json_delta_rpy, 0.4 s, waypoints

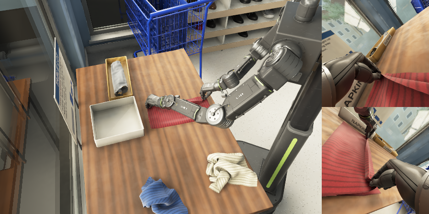R 393 29 830, 18 2 -98, 98 12 18, 0, tips 12 33 106, 15 44 106, 3 40 107, -11 38 102, -23 39 92. L 643 197 832, 40 -8 -91, -90 17 -41, 0, tips 13 -35 104, 17 -41 105, 1 -40 107, -11 -38 103, -24 -40 92. Base. Camera 128 1064 1906, 31 -60 -74, -90 -43 -3

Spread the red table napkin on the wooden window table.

{"right": {"position": {"x": 3.4, "y": -7.2, "z": -10.0}, "rotation": {"roll": 0.0, "pitch": 0.4, "yaw": -2.2}, "thumb": {"thumb_x": 3.3, "thumb_y": 24.8, "thumb_z": -9.9}, "index": {"index_x": 1.8, "index_y": -15.4, "index_z": -5.7}, "middle": {"middle_x": 1.1, "middle_y": -7.6, "middle_z": -4.1}, "ring": {"ring_x": 0.0, "ring_y": -0.1, "ring_z": -0.1}, "little": {"little_x": 0.1, "little_y": 0.0, "little_z": 0.0}}, "left": {"position": {"x": 6.1, "y": -8.2, "z": -10.0}, "rotation": {"roll": 0.1, "pitch": -0.1, "yaw": 0.3}, "thumb": {"thumb_x": 2.1, "thumb_y": -17.6, "thumb_z": -7.7}, "index": {"index_x": -1.0, "index_y": 10.0, "index_z": -4.7}, "middle": {"middle_x": 2.1, "middle_y": 7.8, "middle_z": -4.4}, "ring": {"ring_x": 0.0, "ring_y": -0.4, "ring_z": -0.4}, "little": {"little_x": 0.2, "little_y": -0.4, "little_z": 0.0}}, "base": {"forward": -0.1, "left": 0.0, "turn_left": 0.0}}
